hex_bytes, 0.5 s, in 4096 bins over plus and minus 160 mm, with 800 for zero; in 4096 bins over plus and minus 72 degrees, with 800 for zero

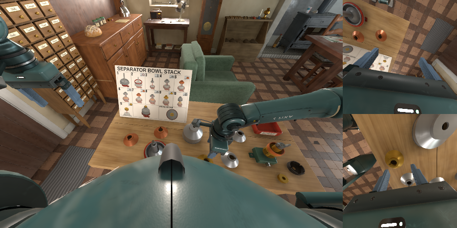R 163 456 196, 0 100 0, 20 0 98, 58. L -354 257 262, 0 100 0, -100 0 0, 110. Base. Head 0 50. Camera 571, 0 77 64, 100 0 0

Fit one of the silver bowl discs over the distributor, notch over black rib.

2D08C697680080080079E800800800800800800000800800800800800
